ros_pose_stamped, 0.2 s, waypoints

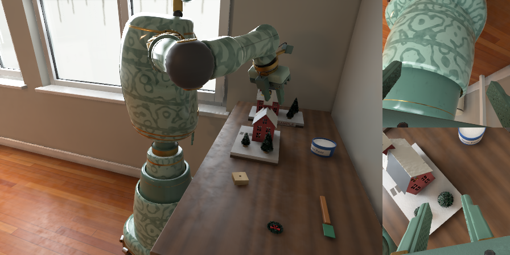R 408 -227 1083, 37 37 -85, 72 -69 2, 39. L 45 292 626, -1 -58 -82, 100 0 -1, 110. Base. Camera 203 -1008 1323, -7 91 -41, 100 9 1
right_pose: {position: {x: 0.4077, y: -0.2274, z: 1.0833}, orientation: {x: -0.883, y: -0.381, z: -0.254, w: 0.100}}
right_gripper: {position: 0.0387}
left_pose: {position: {x: 0.0447, y: 0.2920, z: 0.6262}, orientation: {x: 0.674, y: 0.674, z: -0.217, w: 0.211}}
left_gripper: {position: 0.1100}
base: {forward: 0.0000, left: 0.0000, turn_left: 0.000}

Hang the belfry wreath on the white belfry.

right_pose: {position: {x: 0.3956, y: -0.3188, z: 1.0333}, orientation: {x: -0.921, y: -0.271, z: -0.270, w: 0.071}}
right_gripper: {position: 0.0457}
left_pose: {position: {x: 0.0451, y: 0.2926, z: 0.6264}, orientation: {x: 0.675, y: 0.674, z: -0.217, w: 0.210}}
base: {forward: 0.0007, left: -0.0002, turn_left: 0.000}
